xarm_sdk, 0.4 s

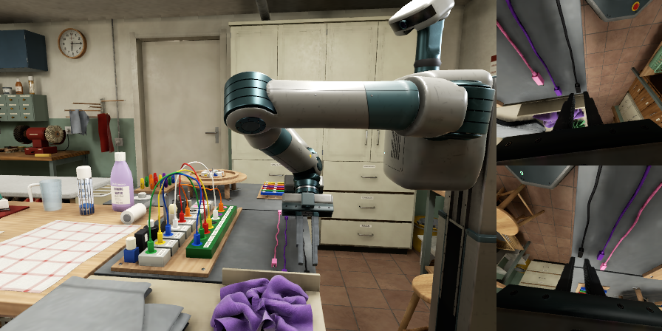R 377 -202 44, 1 -63 -78, 100 2 0, 22. L 369 225 43, -1 63 -78, -100 -2 0, 22. Base. Camera 405 964 387, 14 -98 -16, -99 -15 0
right.set_servo_cartesian([376.7, -202.5, 43.7, 179.9, 38.8, 91.0])
right.set_gripper_position(145)
left.set_servo_cartesian([369.3, 225.0, 42.5, 179.8, 38.9, -89.1])
left.set_gripper_position(145)
base.move(0.0, 0.0, 0.0)

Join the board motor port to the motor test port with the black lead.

right.set_servo_cartesian([377.0, -202.3, 37.6, 179.9, 38.8, 91.0])
left.set_servo_cartesian([369.4, 224.9, 37.5, 179.8, 38.9, -89.1])
